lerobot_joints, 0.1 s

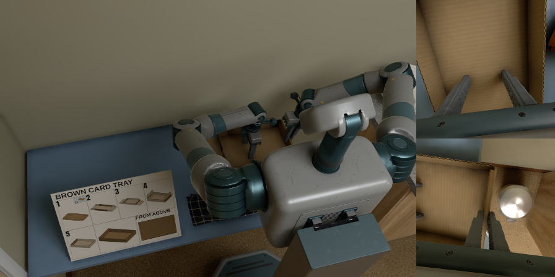R joints 78 38 -123 94 -100 43 61, 552 -224 39, 0 16 -99, 0 -99 -16, 12. L joints 57 8 -94 77 60 -76 -16, 550 -37 15, 0 0 -100, -100 0 0, 70. Torso joints 890. Base. Camera -386 438 1550, 55 -17 -82, -24 -97 4
{"right_j1.pos": 77.6, "right_j2.pos": 38.3, "right_j3.pos": -122.6, "right_j4.pos": 94.4, "right_j5.pos": -100.5, "right_j6.pos": 43.5, "right_j7.pos": 60.8, "right_grip.pos": 10, "left_j1.pos": 57.5, "left_j2.pos": 7.9, "left_j3.pos": -93.5, "left_j4.pos": 76.8, "left_j5.pos": 59.6, "left_j6.pos": -75.6, "left_j7.pos": -16.1, "left_grip.pos": 55, "t1.pos": 890.2, "forward.pos": 0.0, "left.pos": 0.0, "turn_left.pos": 0.0}

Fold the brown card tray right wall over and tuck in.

{"right_j1.pos": 77.7, "right_j2.pos": 38.2, "right_j3.pos": -122.7, "right_j4.pos": 94.3, "right_j5.pos": -100.7, "right_j6.pos": 43.8, "right_j7.pos": 61.1, "right_grip.pos": 2, "left_j1.pos": 56.9, "left_j2.pos": 7.7, "left_j3.pos": -93.8, "left_j4.pos": 75.5, "left_j5.pos": 59.5, "left_j6.pos": -74.9, "left_j7.pos": -16.8, "left_grip.pos": 55, "t1.pos": 889.4, "forward.pos": 0.0, "left.pos": 0.0, "turn_left.pos": 0.0}
